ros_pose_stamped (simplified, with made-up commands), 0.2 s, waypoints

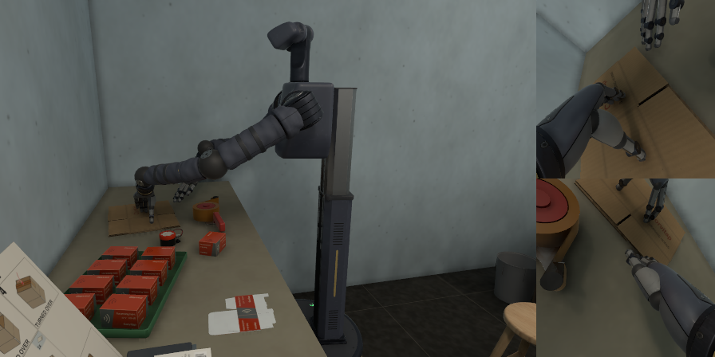R 464 -218 838, -22 -13 -97, 83 49 -26, 28, tips 55 104 74, 27 141 101, 5 154 101, -18 145 97, -40 122 87. L 632 -14 822, 3 -5 -100, -32 95 -6, 96, tips 16 13 123, 21 -106 124, 4 -108 125, -13 -107 122, -28 -104 102. Base. Camera 254 1364 1320, -7 -97 -25, -100 7 1
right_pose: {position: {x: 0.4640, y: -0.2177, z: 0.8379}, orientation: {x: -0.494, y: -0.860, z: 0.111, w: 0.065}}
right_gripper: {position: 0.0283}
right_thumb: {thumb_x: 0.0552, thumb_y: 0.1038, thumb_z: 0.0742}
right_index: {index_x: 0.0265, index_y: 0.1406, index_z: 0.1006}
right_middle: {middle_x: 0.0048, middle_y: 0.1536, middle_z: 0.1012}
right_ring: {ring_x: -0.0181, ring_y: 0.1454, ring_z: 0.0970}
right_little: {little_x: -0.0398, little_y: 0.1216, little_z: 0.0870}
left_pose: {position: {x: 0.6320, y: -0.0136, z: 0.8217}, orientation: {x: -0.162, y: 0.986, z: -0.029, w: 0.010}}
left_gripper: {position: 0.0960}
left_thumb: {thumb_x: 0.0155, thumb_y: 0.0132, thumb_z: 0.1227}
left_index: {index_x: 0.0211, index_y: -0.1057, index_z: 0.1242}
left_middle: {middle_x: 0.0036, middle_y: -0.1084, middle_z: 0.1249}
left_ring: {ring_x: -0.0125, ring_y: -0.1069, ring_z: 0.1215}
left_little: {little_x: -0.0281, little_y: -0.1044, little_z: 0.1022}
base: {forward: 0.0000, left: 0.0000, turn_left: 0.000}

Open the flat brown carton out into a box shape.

right_pose: {position: {x: 0.4689, y: -0.2218, z: 0.8227}, orientation: {x: -0.495, y: -0.862, z: 0.098, w: 0.056}}
right_gripper: {position: 0.0289}
right_index: {index_x: 0.0269, index_y: 0.1434, index_z: 0.0970}
right_middle: {middle_x: 0.0048, middle_y: 0.1539, middle_z: 0.1009}
right_ring: {ring_x: -0.0182, ring_y: 0.1454, ring_z: 0.0970}
right_little: {little_x: -0.0404, little_y: 0.1237, little_z: 0.0840}
left_pose: {position: {x: 0.6285, y: -0.0130, z: 0.8026}, orientation: {x: -0.157, y: 0.987, z: -0.034, w: 0.004}}
left_gripper: {position: 0.0898}
left_thumb: {thumb_x: 0.0145, thumb_y: -0.0068, thumb_z: 0.1277}
left_middle: {middle_x: 0.0055, middle_y: -0.1024, middle_z: 0.1269}
base: {forward: 0.0001, left: 0.0000, turn_left: 0.000}
